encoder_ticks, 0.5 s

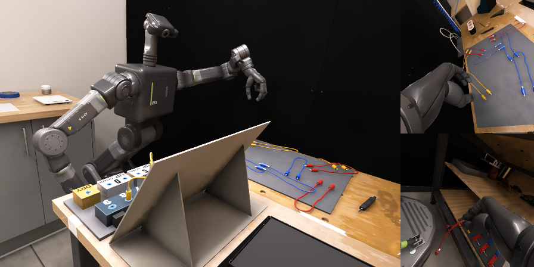R joints -11 59 -57 81 28 32 21, 178 -291 528, 10 39 -91, 82 48 30, 0, tips 16 42 125, 24 47 125, 7 47 125, -10 43 56, -22 42 51. L joints 111 49 -79 108 77 -89 58, 501 195 1111, 0 -3 -100, -100 0 0, 27, tips 15 -26 124, 23 -68 125, 6 -68 126, -10 -40 66, -21 -39 59. Torso joints 254. Base. Camera 815 -957 1292, -43 85 -32, 87 48 8
1920,2724,1395,2967,2372,2414,2287,0,16,42,125,24,47,125,7,47,125,-10,43,56,-22,42,51,3314,2610,1149,3272,2926,1040,2711,27,15,-26,124,23,-68,125,6,-68,126,-10,-40,66,-21,-39,59,254,0,0,2048

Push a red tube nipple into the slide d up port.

1911,2722,1408,2968,2359,2412,2297,0,16,55,120,22,41,122,6,41,122,-10,43,56,-21,41,51,3311,2611,1148,3273,2923,1043,2711,28,15,-26,124,23,-68,125,6,-68,126,-10,-40,65,-21,-39,59,256,0,0,2048
